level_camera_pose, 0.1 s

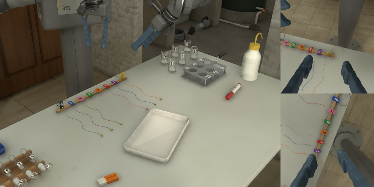R -162 545 1260, 0 100 0, -97 0 23, 46. L 13 569 1304, -60 78 19, 53 21 82, 63. Camera 753, 1 52 85, 100 -2 0
R460636565500600500403500523046 L503642576440578519553521582063

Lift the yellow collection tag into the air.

R467643570500600500407500538036 L507647578427567517539519590055
